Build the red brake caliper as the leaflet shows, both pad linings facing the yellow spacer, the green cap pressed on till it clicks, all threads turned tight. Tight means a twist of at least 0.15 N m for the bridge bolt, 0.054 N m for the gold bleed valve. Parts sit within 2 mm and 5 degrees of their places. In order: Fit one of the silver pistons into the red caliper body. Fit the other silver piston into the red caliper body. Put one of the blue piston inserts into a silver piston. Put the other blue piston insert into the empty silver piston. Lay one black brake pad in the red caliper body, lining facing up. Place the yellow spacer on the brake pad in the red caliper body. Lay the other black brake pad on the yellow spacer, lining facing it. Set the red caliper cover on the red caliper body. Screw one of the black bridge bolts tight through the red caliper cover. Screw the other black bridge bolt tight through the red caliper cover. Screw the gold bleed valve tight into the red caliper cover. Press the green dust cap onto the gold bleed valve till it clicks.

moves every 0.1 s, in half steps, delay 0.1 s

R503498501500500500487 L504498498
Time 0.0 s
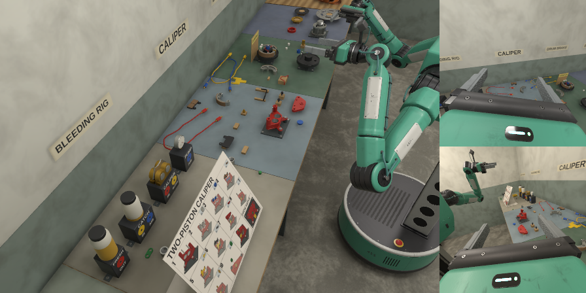C546 R635696651441507420420501559110e730754662 L568649519418506557557522579110e605712424

R498500501505500497500
R495504503514500491468
R486512504525500483500 L503498501
R477518509534500475484
R472524511544500468500
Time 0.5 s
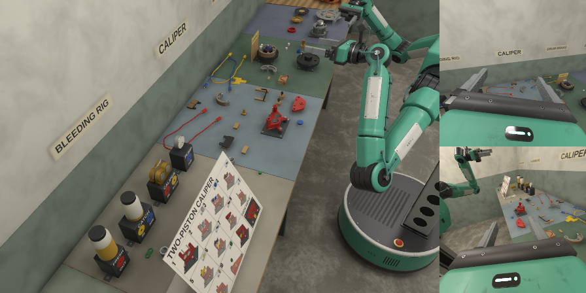C546 R632699652443527422419501559060e728745668 L568648519418506557557522579110e605711424

R473530513552500464500
R475534512553500462500
R478534510553502462500e467412533
R480534509551502463500e473406533
R485534510550500465500e480396532
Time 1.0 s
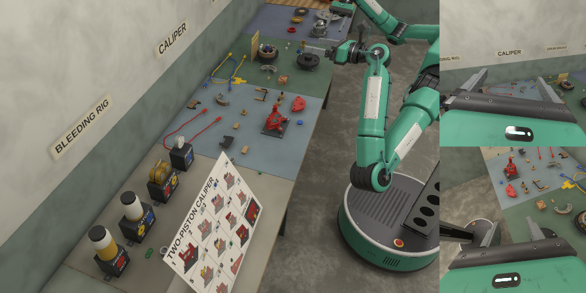C546 R625708655461576447420500559060e721722678 L568649519418506557557522579110e605711424

R487528510543500469500e483404524
R490520507533500476500e480420514
R494514505522500485500e486446507
R499508503514500491500e490468502
R501504502508500494500e494480501
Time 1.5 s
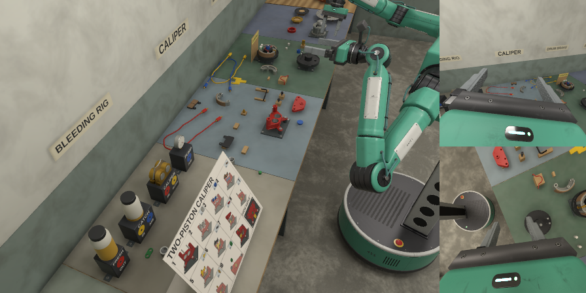C546 R622714657478593471419500559060e717704682 L568649519418506557557522579110e605711424

hold
R502500499502500499500
hold
hold
hold
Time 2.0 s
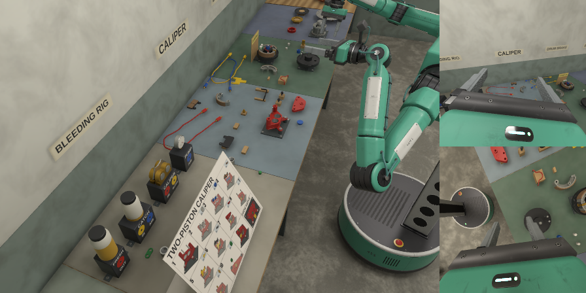C546 R621714657480594473419500559060e717703682 L568649519418506557557522579110e605712424

hold
hold
R504496500
hold
hold
R504498500
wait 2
B502505505
B506513513
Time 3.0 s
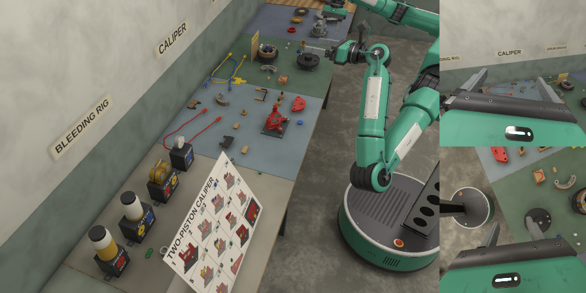C546 R622714657480594472419500559060e715703682 L568649519418506557557522579110e605712423

B511522522
B515530531
B519538539
B521545545
B523551551
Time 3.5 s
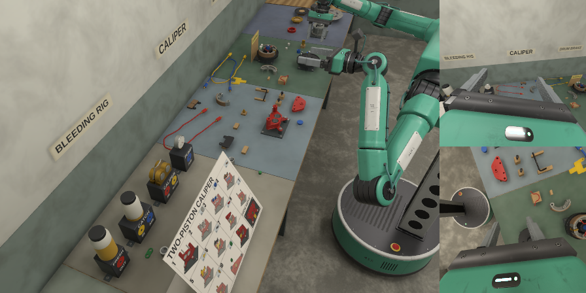C546 R594714638483594470414500550060e680703671 L555648496412506548548522585110e601711401

B525556556
B527560561
B528563564
B529565565
B529564564
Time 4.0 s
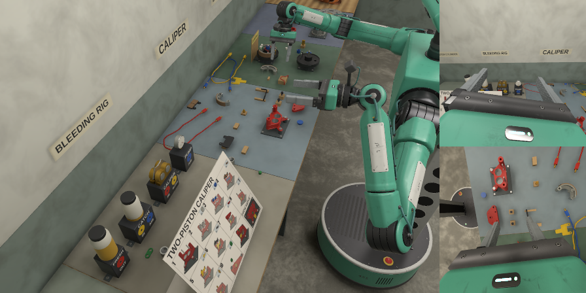C546 R544714590490594467405500530060e619703641 L537649443404506528528522593110e603712359

B528562563
B527560561
B526557558
B523551552
B521546546
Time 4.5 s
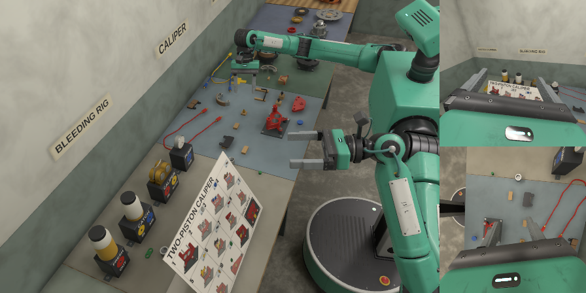C546 R504714531498594466400500508060e568703599 L530649385400506506507522597110e613712321

B518539539
B515531532
B511522523
B507513514
B504505507
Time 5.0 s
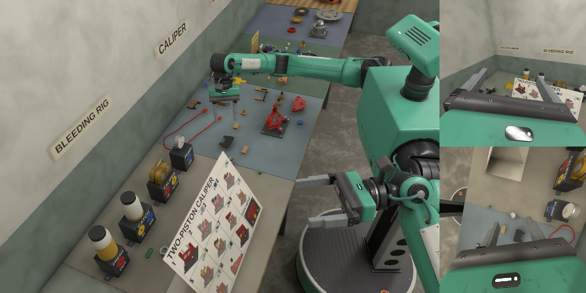C546 R489714495502594466400500496060e547703575 L532649354400506494495522597110e621711302

B508502507
B519503515
B532506526
B542509536
B550511542
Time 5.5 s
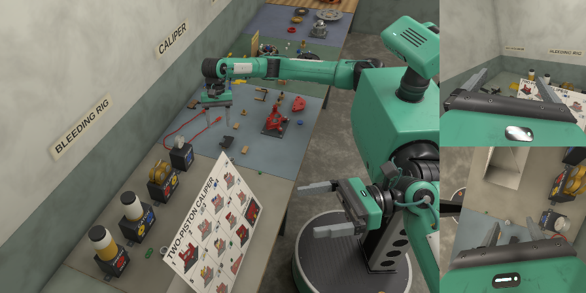C546 R478714484503594466400500490060e527703564 L530648346401506487489522597110e621711299

B554512545
R506496502 B554512545
B551511544
B544509539
B536507531
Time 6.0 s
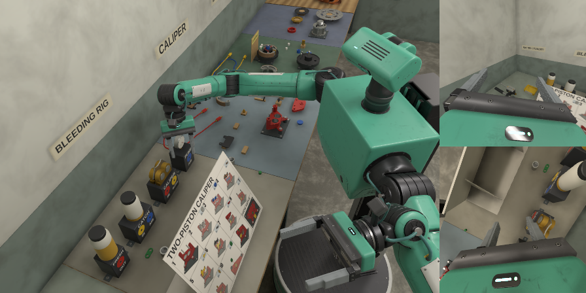C546 R448714449509594467403500474060e485703537 L522649321404506472474522594110e620712290

B525505521
B512503510
hold
hold
hold
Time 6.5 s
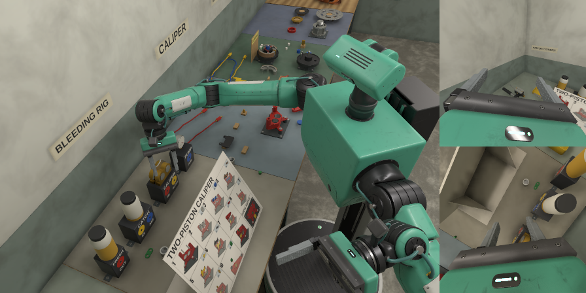C546 R441714437511594468405500469060e476703529 L522648313406506467469522592110e620712287

hold
hold
hold
hold
hold
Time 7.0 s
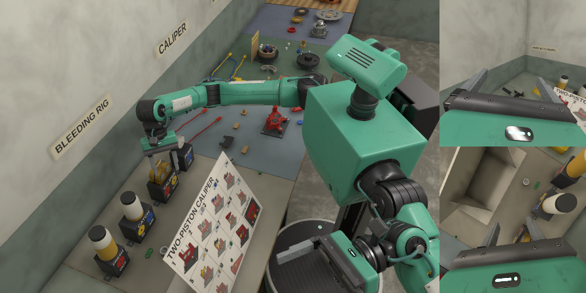C546 R441714437511594468405500469060e476703529 L521649313406506467469522592110e620712287

hold
hold
R499504486500504500496
R496510466500508500488
R492518443498514499500
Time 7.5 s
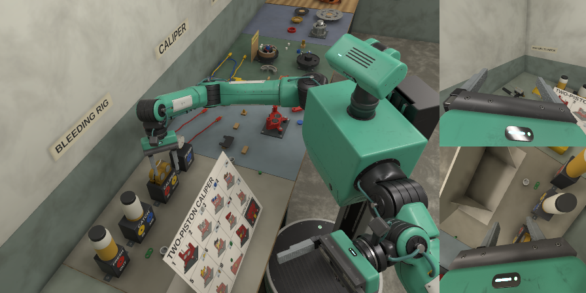C546 R441715435510594468404500471050e475703526 L521648313406506467469522592110e620712287

R490528428497520501500
R487546413497524501500
R487562408497526501500
R487576413497528501500
R488586423497530501497
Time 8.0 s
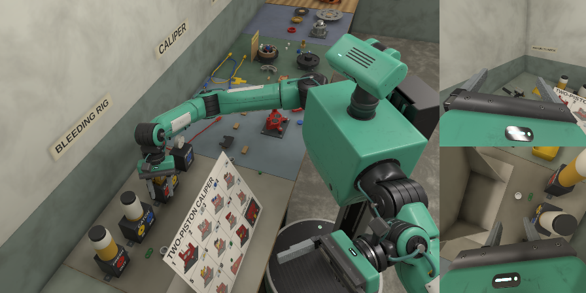C546 R437727413504594465400500490048e474708511 L521649313406506467469522592110e620711287

R489592432496532500500
R491594442496530500500
R495590456497520501500
R496584470499510502500
R498570487499504502500
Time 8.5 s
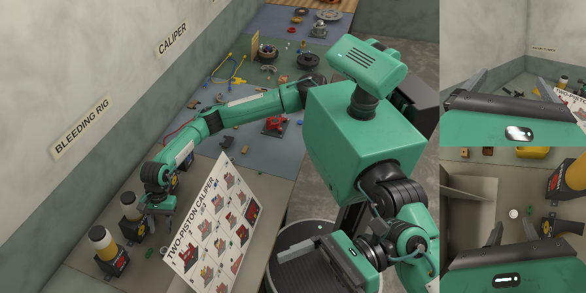C546 R435751397496593463401501513045e476718500 L521649313406506467469522592110e620711287

R501552498
R501534503
R501522503
R504510502
R504504502
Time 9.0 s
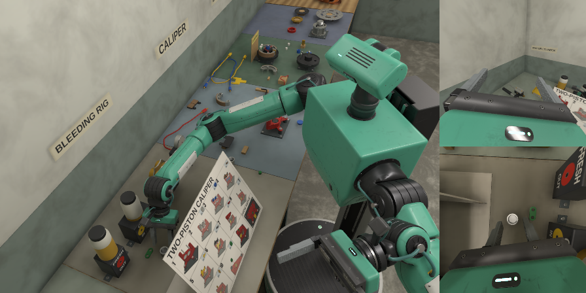C546 R434763396495593463401500514045e478723500 L521649313406506467469522592110e620711287

hold
hold
R501498503
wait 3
R501508498
R501518494
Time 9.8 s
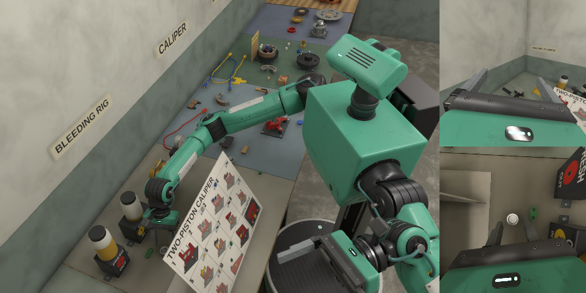C546 R434764396495593463401500514045e478723500 L521649313406506467469522592110e620711287

R503524495
R501522498
R501516503
R501510503
R501506503
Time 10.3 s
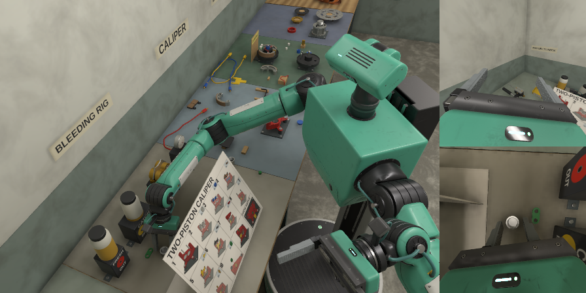C546 R434769395495593463401500514045e479725499 L521649313406506467469522592110e620711287

hold
hold
R504498502500500500460
R504498502500500500460
R501498503500500500460
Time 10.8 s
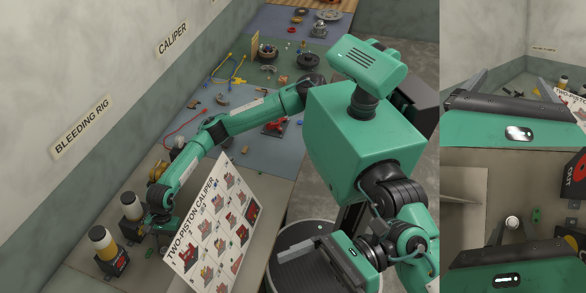C546 R434770395495593463401500514031e479725499 L521649313406506467469522592110e620711287

R501498503
hold
hold
R502480501e500498496
R501460503e496490495
R502432505
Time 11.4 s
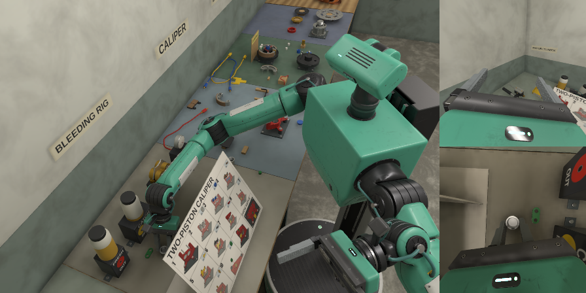C546 R434766395495593463401500514029e478725499 L521649313406506467469522592110e620711287

R504414514
R507398533
R509396553
R511396570499500502500
R515404581
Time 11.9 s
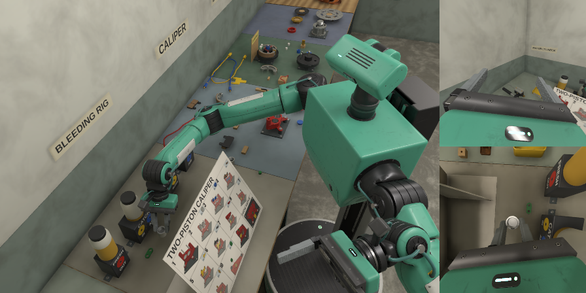C546 R436741404494593463401499514029e475714508 L521649313406506467469522592110e620711287

R514420586
R514436586
R516456587
R514470586
R513482576
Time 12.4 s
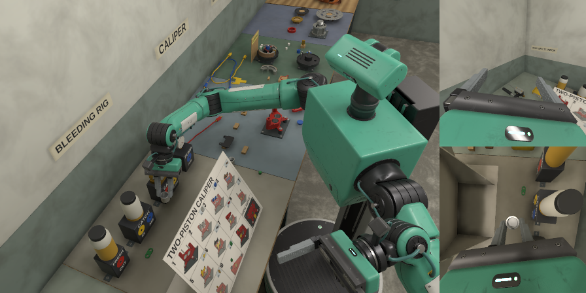C546 R439726426494593463401499515029e476709527 L521649313406506467469522592110e620711287

R512488561
R509492542
R506496526
R503498515
R501498510
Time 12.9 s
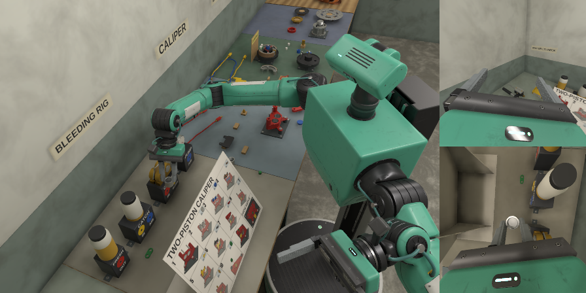C546 R441725436494593463401499514029e479709536 L521649313406506467469522592110e620711287

hold
hold
hold
B499499497
B495498490
B489495479
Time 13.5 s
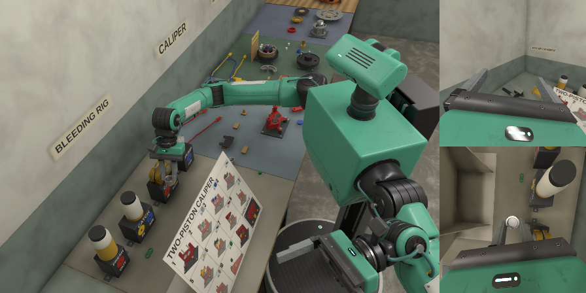C546 R441725439494593463401500516029e481709538 L520649314406506468470522593110e619711288

B483493467
B478490456
B472488446
B468487437
B465486430
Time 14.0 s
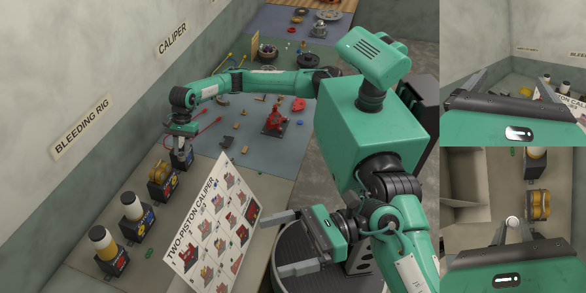C546 R453725475488593464405500532029e509709566 L510649339401506484486522597110e602711295

B462485425
B460485422
B459485420
B460484421
B461484422
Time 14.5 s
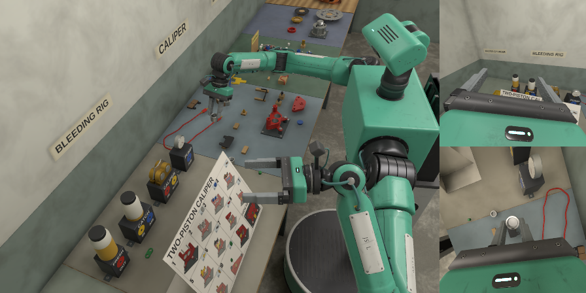C546 R486724528478593469418500558029e566709600 L502648382401506513514522597110e578712314

B462485425
B465486431
B468487438
B473489446
B478491456
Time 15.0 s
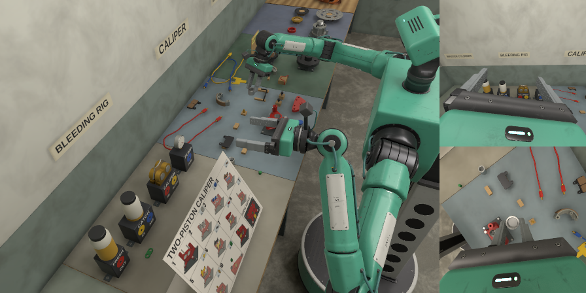C546 R526724565471592476435500576029e620709615 L505648419407506537537522590110e563711334

B484493466
B489495478
B495498489
hold
hold
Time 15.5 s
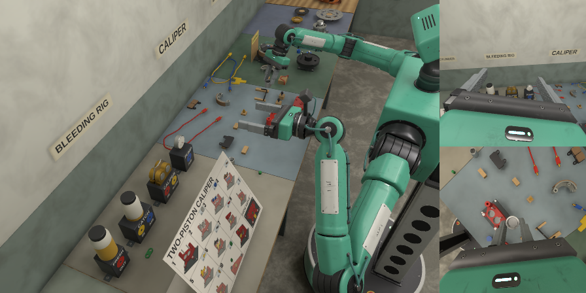C546 R539725574469593478441500580029e636709617 L507648430410506543544522587110e559711341

hold
hold
hold
hold
hold
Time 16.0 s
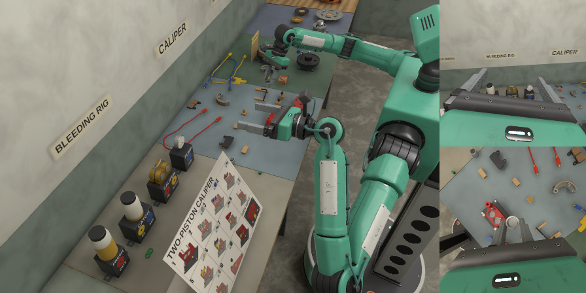C546 R538724574469593478441500580029e636709617 L507648430410506543544522587110e559711341

R505500496500510500500
R510502491500522500500
R516504483500536500500
R520506477500548500500
R523510472500560500500
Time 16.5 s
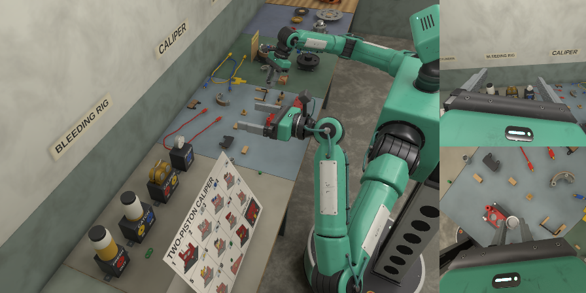C546 R541726570465593486462500593029e637710617 L507649429410506543544522587110e559711341

R525516470498568501500
R523520472498572501500
R520524477500572500500
R517524480500572500500
R517526480500572500500e465506479
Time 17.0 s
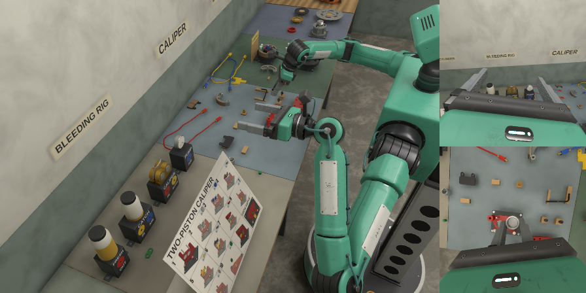C546 R546732564464593510526500597029e633713614 L507649429410506543544522587110e559711341

R518528482498572501500e467478487
R518528482498570501500e467450493
R516528485498566501500e467442493
R515530487500558500500e469442493
R512538490500534500500e482464495
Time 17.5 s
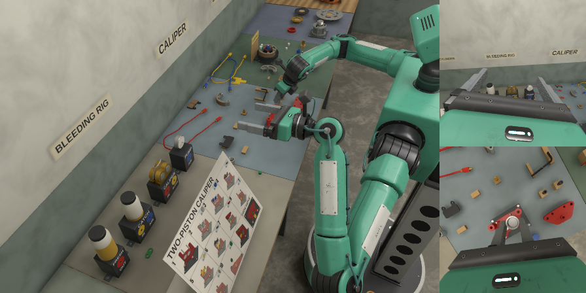C546 R549740559475592529577500564029e625703612 L507649429410506543544522587110e559711341

R508544493e496490499
R507536496498502501500
R504522499
R502512499
hold
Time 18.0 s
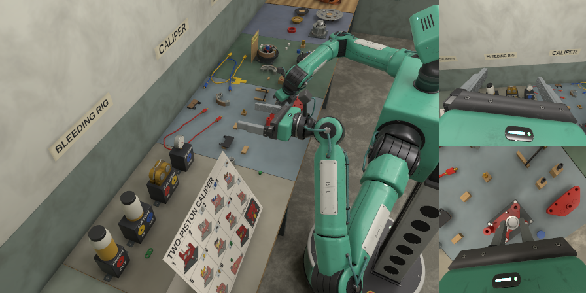C546 R550749558477593530580500560029e625703612 L507649430410506543544522587110e559711341

hold
R502498501
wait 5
R504500499
R502504499
R501508498
R501510498
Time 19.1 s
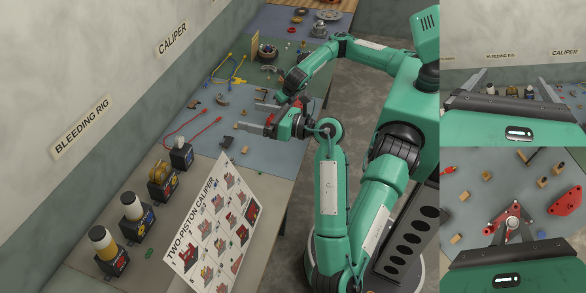C546 R550750558477593530580500560029e625703611 L507649429410506543544522587110e559711341

R501510498
R501508498499500498500
R501508498
R502510499
R502510501
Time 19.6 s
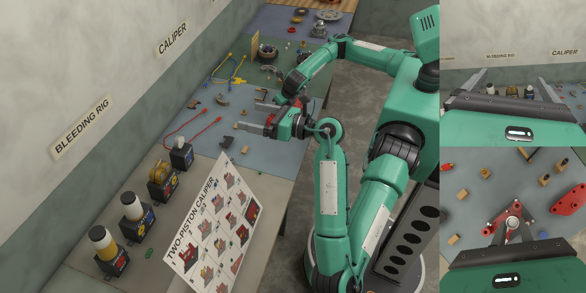C546 R550753557478593530580500560029e624705611 L507649429410506543544522587110e559711341

R504508501
R504508501
R502510499
R502510499
R502508501
